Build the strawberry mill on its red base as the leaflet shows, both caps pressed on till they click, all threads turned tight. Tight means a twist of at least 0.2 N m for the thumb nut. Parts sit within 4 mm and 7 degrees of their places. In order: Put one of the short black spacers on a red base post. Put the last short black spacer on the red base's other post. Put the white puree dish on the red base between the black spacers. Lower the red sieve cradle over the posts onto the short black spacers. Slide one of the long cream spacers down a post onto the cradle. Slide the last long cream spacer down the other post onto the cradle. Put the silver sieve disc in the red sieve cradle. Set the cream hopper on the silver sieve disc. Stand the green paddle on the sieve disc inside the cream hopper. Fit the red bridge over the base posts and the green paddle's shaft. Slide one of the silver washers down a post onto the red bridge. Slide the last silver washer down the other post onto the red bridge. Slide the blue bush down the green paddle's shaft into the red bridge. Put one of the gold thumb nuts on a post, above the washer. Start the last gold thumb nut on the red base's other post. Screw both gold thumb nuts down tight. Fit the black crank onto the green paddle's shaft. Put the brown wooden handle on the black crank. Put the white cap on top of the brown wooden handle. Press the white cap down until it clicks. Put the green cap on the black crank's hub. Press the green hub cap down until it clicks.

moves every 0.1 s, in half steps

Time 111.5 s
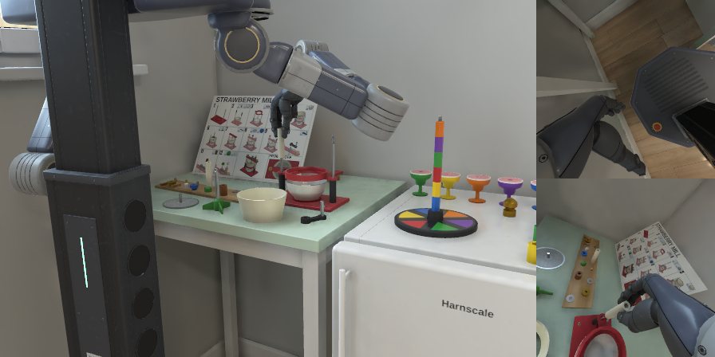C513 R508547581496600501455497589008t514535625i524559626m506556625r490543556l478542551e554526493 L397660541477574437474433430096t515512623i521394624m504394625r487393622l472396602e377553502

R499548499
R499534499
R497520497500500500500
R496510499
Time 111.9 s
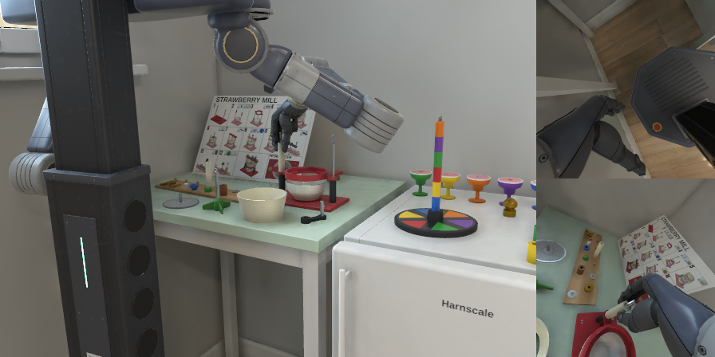C513 R508555581495600501455497589008t515535625i524559626m506556625r490543556l478542551e551531490 L397660541477574437474433430096t515512623i521394624m504394625r487393622l472396602e377553502

hold
Rt505517494i497484494m500499500
Rt506519493i496483493m500498500
Rt504515495i497487495
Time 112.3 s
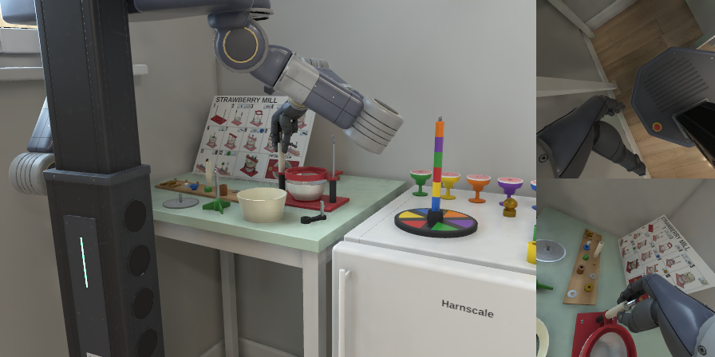C513 R508556581495600501455497589007t515535625i525559626m506556625r490543556l478542551e550531490 L397660541476574437474433430096t515512623i521394624m504394625r487393622l472396602e377553502

Rt501505499i498496499m500500499
Rt500499500i500501500m500501500
R499500499t500498500i500502500m500503500
Rt501497500i500503500m500504501
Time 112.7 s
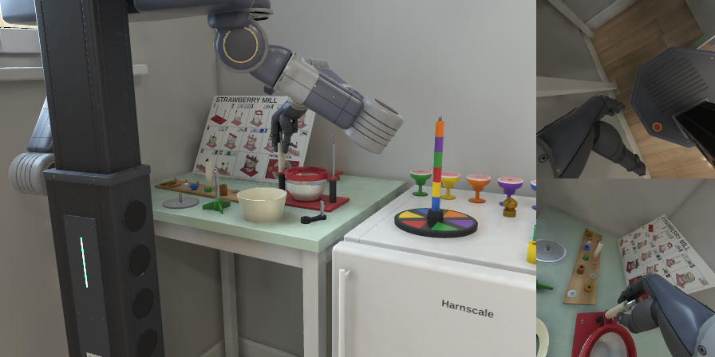C513 R508556581495600501455497589010t514533625i525560626m506556624r490543556l478542551e550531490 L397660541477574437474433430096t515512623i521394624m504394625r487393622l472396602e377553502

Rt501496500i500504500m500506501
Rt501489499i499511499m500513500r500498504l500499504
Rt500491500i499509499m500511500r500499503l500499503
Rt500494500m500507500r500498507l501498506
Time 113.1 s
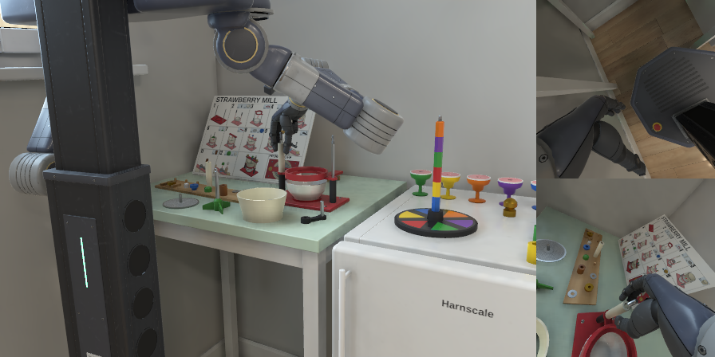C513 R508556581495600501455497589030t515524624i524570625m506569625r490542559l478541554e550531490 L397660541477574437474433430096t515512623i521394624m504394625r487393622l472396602e377553502

Ri500501500r500499504l501499503
Rr500500504l500500503
Rr500500502l500500502
R497494497r500500502l501499502
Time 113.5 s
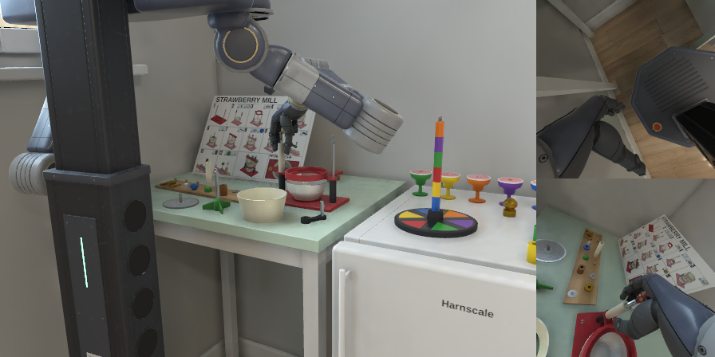C513 R508556581495600501455497589033t515522625i524571625m506570625r490541564l478540558e550531490 L397660541477574437474433430096t515512623i521394624m504394625r487393622l472396602e377553502

R499472499l501500501
R499446499r500500501l501500501
R491426503r500499501e527456530
R479420510e528446545
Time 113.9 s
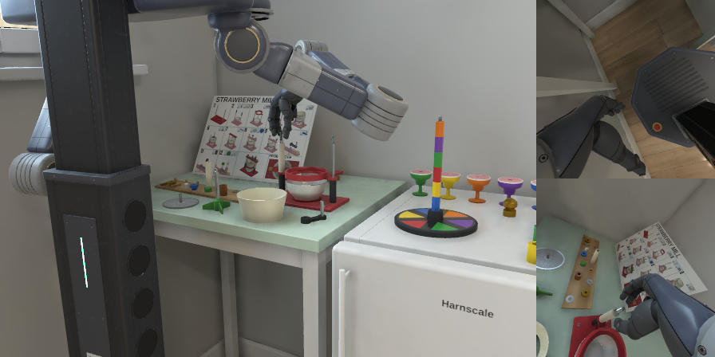C513 R507546581495600501455497589033t515522625i524571625m506570625r490541565l479539559e554525494 L397660541476574437474433430096t515512623i521394624m504394625r487393622l472396602e377553502

R450442524499500499500
R423470536500500497500
R412494545500500497500
R411510546e482484593
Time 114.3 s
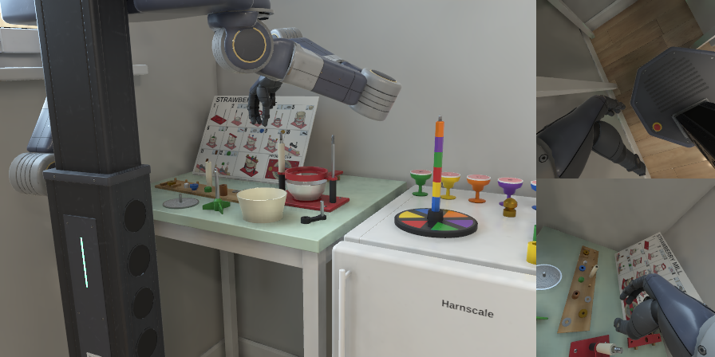C513 R491538590497600500455498589033t515522625i524571625m506570625r490540566l479539559e555517513 L397660541476574437474433430096t515512623i521394624m504394625r487393622l472396602e377553502

R412522545e474490587
R413528543501500499500e465498585
R415532542e457502582
R415534542501500499500
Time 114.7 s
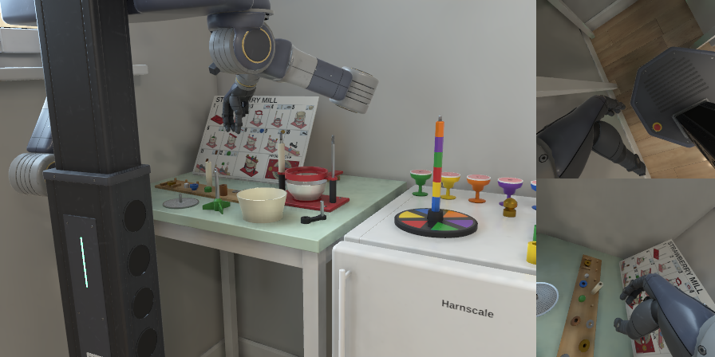C513 R474544599498600500455499589033t515522625i524571625m506570625r490540566l479539559e548516532 L397660541476574437474433430096t515512623i521394624m504394625r487393622l472396602e377553502

R418538542501500499500
R421544539500500497500
R430548535
R443552528e457514534
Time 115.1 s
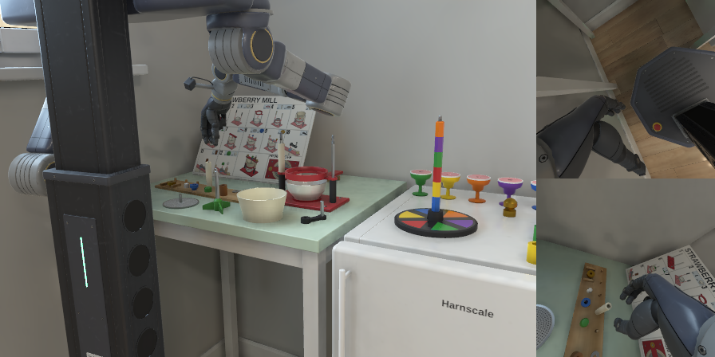C513 R455555609500600499455500589033t515522625i524571625m506570625r490540566l479539559e535519546 L396660541477574437474433430096t515512623i521394624m504394625r487393622l472396602e377553502

R467548515
R487540504
R497528500
R501518499501500499500
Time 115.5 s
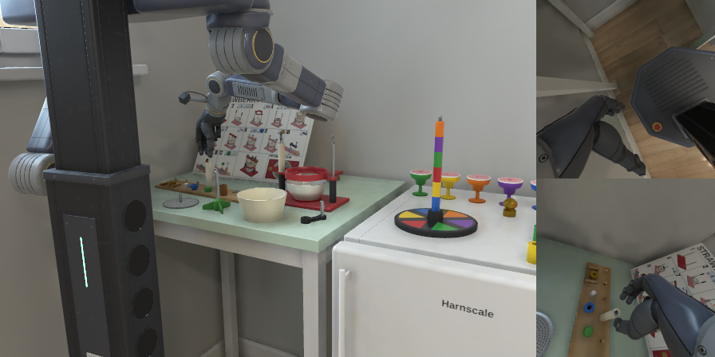C513 R452563611500600500455500589033t515522625i524571625m506570625r490540566l479539559e531522548 L396660541477574437474433430096t515512623i521394624m504394625r487393622l472396602e377553502

R500508497
hold
hold
hold
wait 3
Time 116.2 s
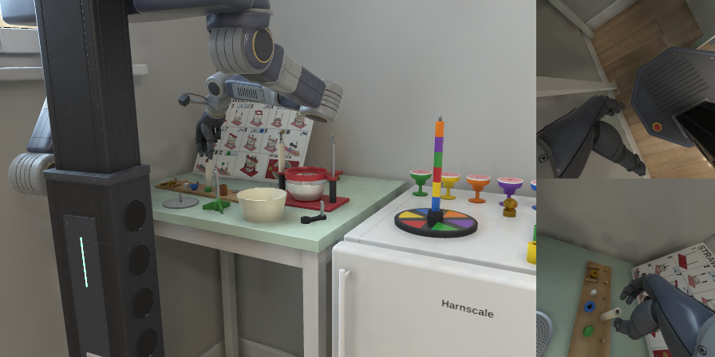C513 R452564611500600500455500589033t515522625i524571625m506570625r490540566l479539559e531523548 L397660541477574437474433430096t515512623i521394624m504394625r487393622l472396602e377553502

R503500497
hold
hold
hold
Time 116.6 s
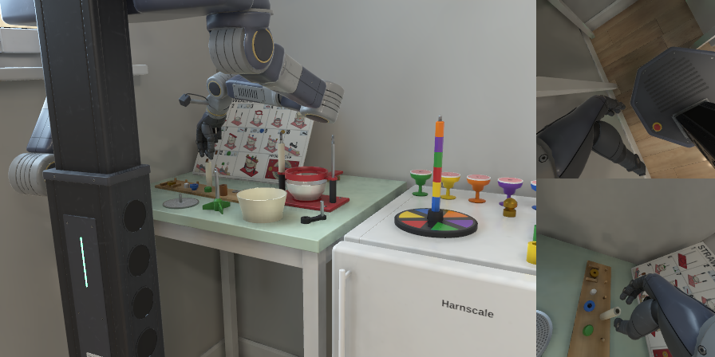C513 R453564611500600500455500589033t515522625i524571625m506570625r490540566l479539559e532523547 L397660541477574437474433430096t515512623i521394624m504394625r487393622l472396602e377553502

R500512497
R500524497499500501500
R501530499
R501530499
